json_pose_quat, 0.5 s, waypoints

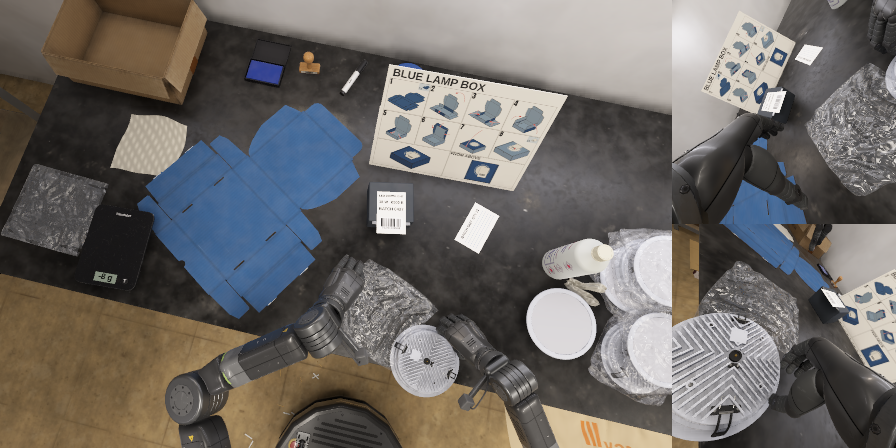R 575 -155 30, 0 0 -100, 66 75 0, 41, tips 15 19 125, 21 74 125, 4 74 125, -12 75 122, -28 77 109. L 632 142 148, 9 19 -98, -88 48 1, 96, tips 15 12 123, 21 -106 124, 4 -106 125, -13 -107 122, -28 -104 102. Base. Camera 558 145 1113, 22 5 -97, 22 -98 0
{"right": {"position": [0.575, -0.155, 0.030], "rotation": [0.003, 0.352, 0.936, 0.000], "gripper": 0.041, "thumb": [0.015, 0.019, 0.125], "index": [0.021, 0.074, 0.125], "middle": [0.004, 0.074, 0.125], "ring": [-0.012, 0.075, 0.122], "little": [-0.028, 0.077, 0.109]}, "left": {"position": [0.632, 0.142, 0.148], "rotation": [0.089, -0.508, 0.855, 0.056], "gripper": 0.096, "thumb": [0.015, 0.012, 0.123], "index": [0.021, -0.106, 0.124], "middle": [0.004, -0.106, 0.125], "ring": [-0.013, -0.107, 0.122], "little": [-0.028, -0.104, 0.102]}, "base": [0.000, 0.000, 0.000]}

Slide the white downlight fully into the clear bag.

{"right": {"position": [0.560, -0.146, 0.029], "rotation": [0.002, 0.362, 0.932, 0.000], "gripper": 0.040, "thumb": [0.015, 0.019, 0.124], "middle": [0.004, 0.075, 0.125]}, "left": {"rotation": [0.089, -0.508, 0.855, 0.057]}}
